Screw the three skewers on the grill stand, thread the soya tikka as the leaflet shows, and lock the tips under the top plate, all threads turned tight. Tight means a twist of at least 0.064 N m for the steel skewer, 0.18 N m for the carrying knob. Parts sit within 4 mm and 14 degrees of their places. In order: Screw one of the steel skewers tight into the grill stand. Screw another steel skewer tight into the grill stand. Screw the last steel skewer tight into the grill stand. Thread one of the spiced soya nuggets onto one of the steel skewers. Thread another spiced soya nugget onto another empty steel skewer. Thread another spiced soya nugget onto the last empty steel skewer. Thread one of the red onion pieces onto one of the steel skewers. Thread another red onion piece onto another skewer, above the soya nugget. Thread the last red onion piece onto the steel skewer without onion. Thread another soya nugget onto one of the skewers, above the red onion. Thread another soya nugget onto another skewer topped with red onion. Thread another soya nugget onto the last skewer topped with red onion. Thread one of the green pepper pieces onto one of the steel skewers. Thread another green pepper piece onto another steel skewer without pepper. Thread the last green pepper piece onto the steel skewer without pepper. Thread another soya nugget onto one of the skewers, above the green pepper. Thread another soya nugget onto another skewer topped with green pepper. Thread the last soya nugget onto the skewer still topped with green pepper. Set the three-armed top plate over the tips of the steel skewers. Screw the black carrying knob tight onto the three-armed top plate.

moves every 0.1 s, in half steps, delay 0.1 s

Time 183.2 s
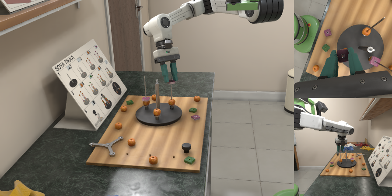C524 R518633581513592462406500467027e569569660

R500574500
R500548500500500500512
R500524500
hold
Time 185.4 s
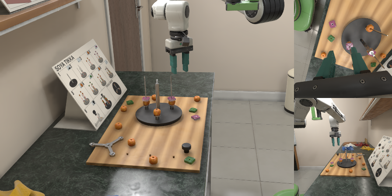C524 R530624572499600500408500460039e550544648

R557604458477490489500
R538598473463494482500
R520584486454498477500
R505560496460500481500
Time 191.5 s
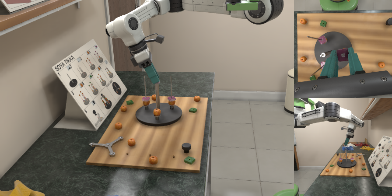C524 R503622561540592500499500400027e527557627

R498526501
R500530500
R500548500
R500566500
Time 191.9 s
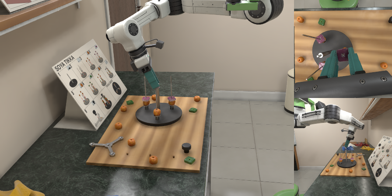C524 R502629561540592500499500400027e527562627

R500584500
R500590500
R500576500
R500550500500500500512
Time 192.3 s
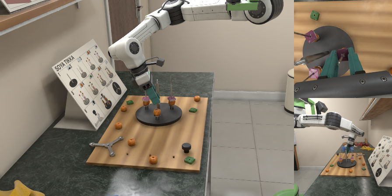C524 R502647561540592500499500400027e526572625

R500524500
hold
hold
hold
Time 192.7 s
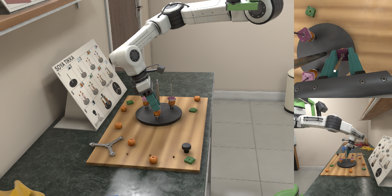C524 R502650561540592500499500400034e526573625

hold
hold
hold
R502484499
R502464499
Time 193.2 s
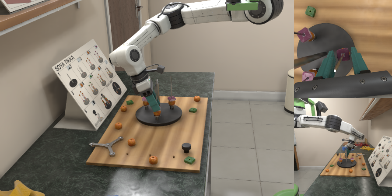C524 R502649561540592500499500400039e526573625

R501430502
R501402502
R499382503
R500380504
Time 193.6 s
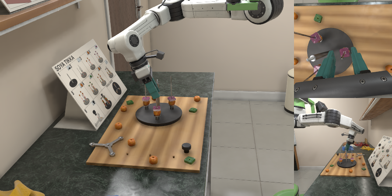C524 R502633561540592500499500400039e527566627

R500398518500502500500
R499428536500506500500
R498474563499510498500
R500516584499512498500
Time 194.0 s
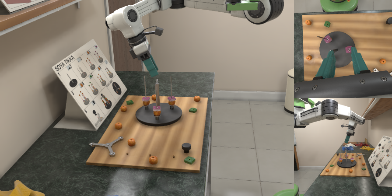C524 R502615568539592498495500400039e532554633

R498548598500512500500
R498564603502514499500
R497570605502514499500
R497570607500514500500
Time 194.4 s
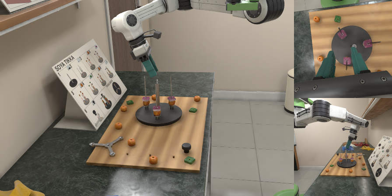C524 R501627590540592494485500401039e542560644

R497570607500514500500
R498572605500514500500
R498574589501512502500
R500576571501510502500
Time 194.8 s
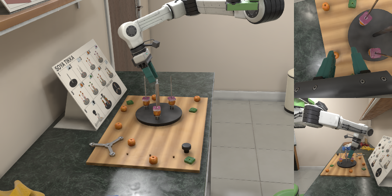C524 R501642611539592490475500403039e551568650

R499562540
R500544518
R499522503
hold
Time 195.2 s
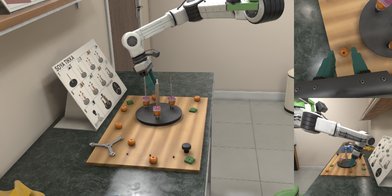C524 R501652617538592489473500404039e552573650

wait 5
R500498500
hold
hold
hold
R500510500
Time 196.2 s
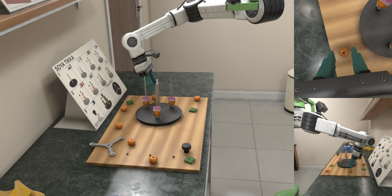C524 R500652617538592489473500404039e552573650

R500524500
R500542500
R500552500
R502546499
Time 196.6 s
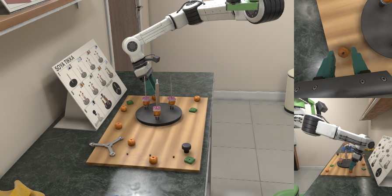C524 R500660617538592489473500404039e551578649

R500532500
R500516500
hold
hold
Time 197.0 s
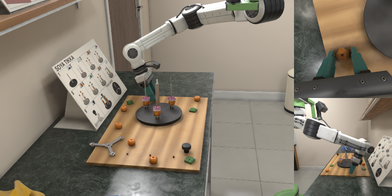C524 R500665617538592489473500404039e551580648

R500500500500500500497
hold
hold
hold
R500498500500500500497
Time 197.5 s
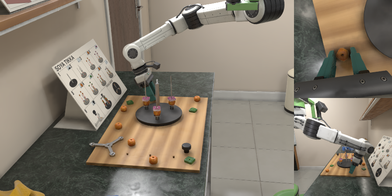C524 R500665617538592489473500404036e551580648

hold
R500498500500500500497
hold
R502500499500500500497
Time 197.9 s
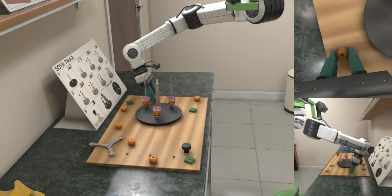C524 R500664617538592489473500404030e551580648

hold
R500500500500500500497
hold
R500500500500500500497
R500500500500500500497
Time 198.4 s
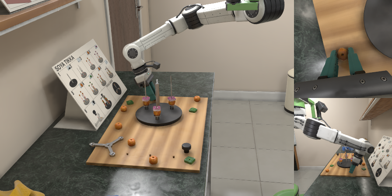C524 R500665617539592489473500404026e551580648

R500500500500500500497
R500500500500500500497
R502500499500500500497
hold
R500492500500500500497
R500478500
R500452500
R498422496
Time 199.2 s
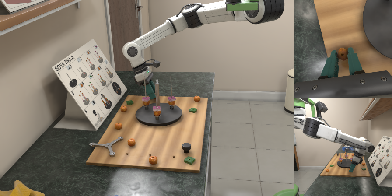C524 R500660617539592489473500404026e551578649

R494400483
R490392465
R484396443
R479406423
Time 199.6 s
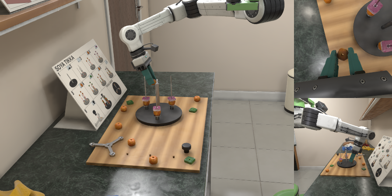C524 R498638610538592489473500404026e549566649

R476418412
R475426410
R477436418
R480452434
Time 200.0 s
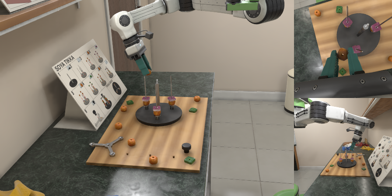C524 R494624594538592489473500404026e542560644

R488476455500502500500
R493500475
R498512490
hold
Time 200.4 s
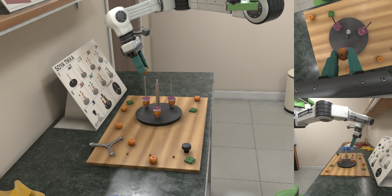C524 R491621585538592489472500404026e536558639

hold
R500500500
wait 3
R500508500
R500518500
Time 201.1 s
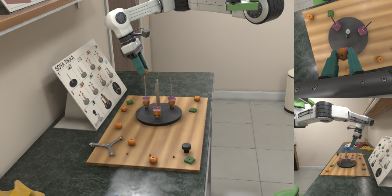C524 R491622585538592489472500404026e536559638

R500524500500498500500
R500528500
R500542500
R500560500
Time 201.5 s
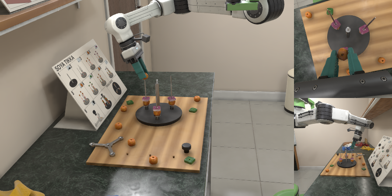C524 R491628585538592489473500404026e536563638

R500576500
R500584500
R502570499
R502546499500500500513
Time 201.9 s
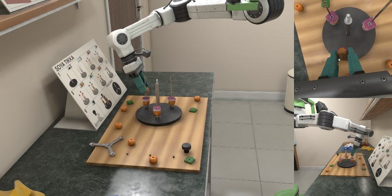C524 R491643585539592489473500404026e535570637

R500522500
hold
hold
hold
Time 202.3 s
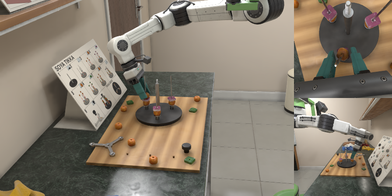C524 R491647585539592489473500404039e535573636

hold
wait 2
R496486502
R488476503
R469476504
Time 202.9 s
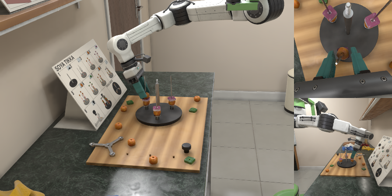C524 R490645586539592489473500404039e535572636

R450486497500502500500
R444500471500506500500
R447514439500510500500
R443526412501514502500
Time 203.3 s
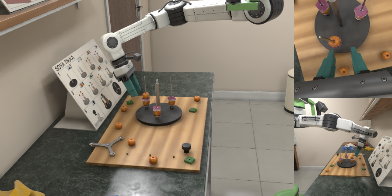C524 R481644582539592488470500405039e530572630

R438528401501516502500
R438528401500514500500
R442526410500514500500
R459520431499510503500
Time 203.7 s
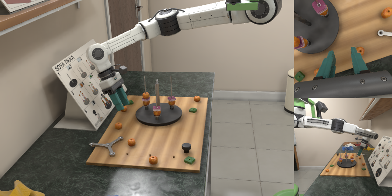C524 R468650562537591484460501408039e519577610

R473512457499506503500
R487506482501504502500
hold
hold
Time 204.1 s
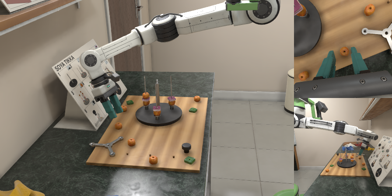C524 R463652554536592483456500410039e515580597

hold
hold
R501510497
R503524496
R503542496
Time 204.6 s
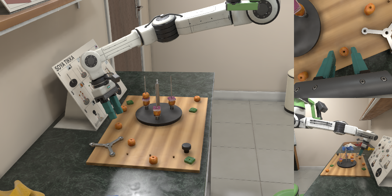C524 R463655553536592483456500410039e515581596

R502552499
R502548499
R500534500
R500516500
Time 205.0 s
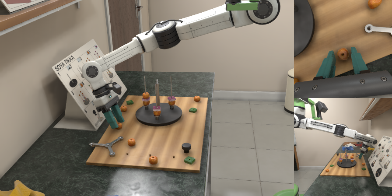C524 R463664553536592483456500410039e516586592

hold
hold
R500498500500500500497
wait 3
R500500500498500501497
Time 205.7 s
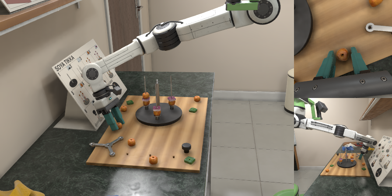C524 R463665553536592483456500410038e516587592

R500500500498500501497
R501500502500500500500
R500498500500500500497
hold
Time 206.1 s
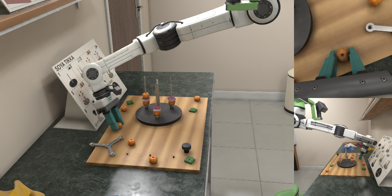C524 R463665553536592482456500410030e516587592

R500498500500500500497
hold
R502500499500500500497
hold
R500500500500500500497
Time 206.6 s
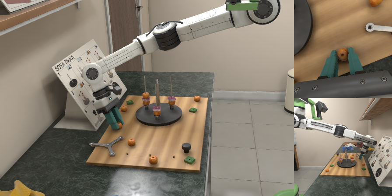C524 R463665553536592482456500410027e516587593

R500500500500500500497
R500500500500500500497
R501500502500500500497
hold
R500500500500500500497
hold
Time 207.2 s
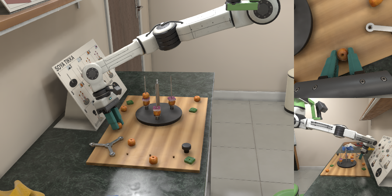C524 R463665553536592482456500410026e516587592

R502498499
R502484499
R503466501
R510434502500496500500
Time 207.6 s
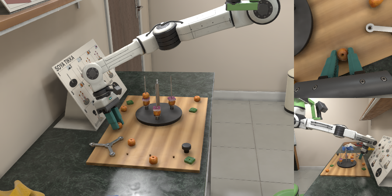C524 R463663553536592482456500410026e516585594

R521412503500492500500
R546404509500486500500
R570412513500478500500
R585418517500472500500
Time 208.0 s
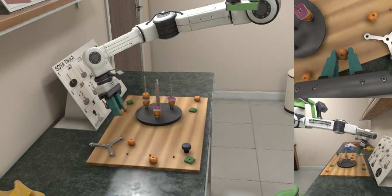C524 R470645554536592485464500407026e518574609

R592424517501470497500
R594426517501470497500
R593428518499470498500
R583436516499472498500
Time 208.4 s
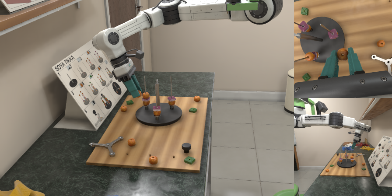C524 R489629558538592494484500401026e524564623

R565450511499478498500
R543472506499486498500
R524492504499492498500
hold
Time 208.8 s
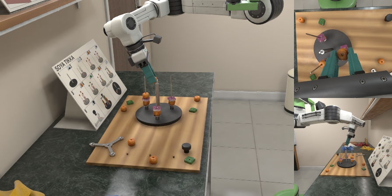C524 R501621561539592499498500400026e527560628

hold
hold
R500510500
R500518500501500497500
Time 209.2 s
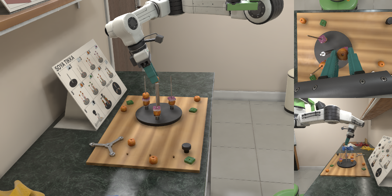C524 R502621561539592499499500400026e527561628

R499524498
R501528497500500500500
R502542499
R500558500
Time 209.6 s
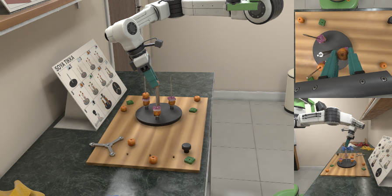C524 R502626560541591500499500400026e527563627

R500576500500500500497
R500584500
R500572500
R500548500501500502513
